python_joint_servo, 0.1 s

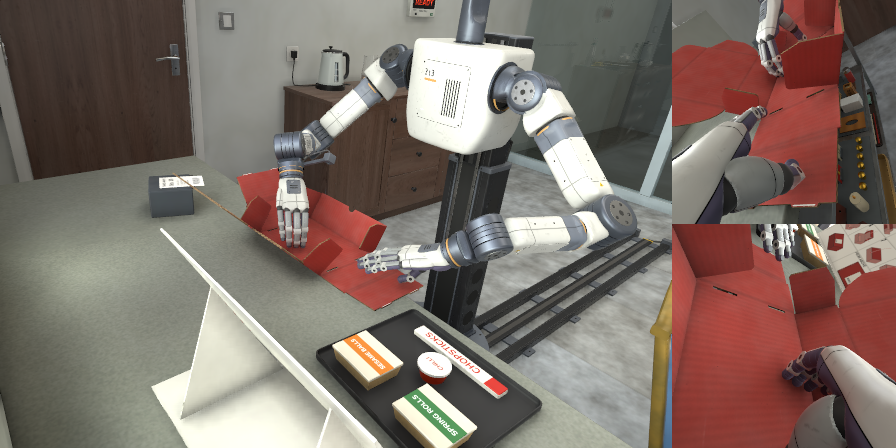R joints 39 24 -45 94 56 -69 -18, 548 -43 816, 1 1 -100, 47 88 1, 84, tips 16 -2 124, 21 96 125, 4 96 124, -13 98 121, -28 96 106. L joints 10 50 -14 99 90 -62 -55, 494 273 811, 11 -20 -97, -45 86 -23, 72, tips 32 -62 113, 27 -144 96, 5 -153 102, -18 -145 97, -40 -123 85. Torso joints 676. Base. Camera 1162 823 1366, -58 -68 -44, -78 62 6
right.servo_j([0.679, 0.428, -0.791, 1.638, 0.971, -1.208, -0.320])
right.gripper.move(0.084)
right.move_thumb(0.016, -0.002, 0.124)
right.move_index(0.021, 0.096, 0.125)
right.move_middle(0.004, 0.096, 0.124)
right.move_ring(-0.013, 0.098, 0.121)
right.move_little(-0.028, 0.096, 0.106)
left.servo_j([0.177, 0.868, -0.242, 1.732, 1.562, -1.081, -0.953])
left.gripper.move(0.072)
left.move_thumb(0.032, -0.062, 0.113)
left.move_index(0.027, -0.144, 0.096)
left.move_middle(0.005, -0.153, 0.102)
left.move_ring(-0.018, -0.145, 0.097)
left.move_little(-0.040, -0.123, 0.085)
torso.move(0.676)
base.move(0.000, 0.000, 0.000)

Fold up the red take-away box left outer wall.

right.servo_j([0.657, 0.432, -0.792, 1.614, 0.976, -1.180, -0.349])
right.gripper.move(0.083)
right.move_thumb(0.015, -0.002, 0.124)
right.move_index(0.021, 0.096, 0.126)
right.move_middle(0.004, 0.097, 0.125)
right.move_little(-0.028, 0.098, 0.106)
left.servo_j([-0.142, 0.937, -0.086, 1.940, 1.545, -0.887, -0.868])
left.move_thumb(0.031, -0.061, 0.113)
left.move_middle(0.005, -0.154, 0.101)
left.move_ring(-0.018, -0.146, 0.098)
torso.move(0.674)
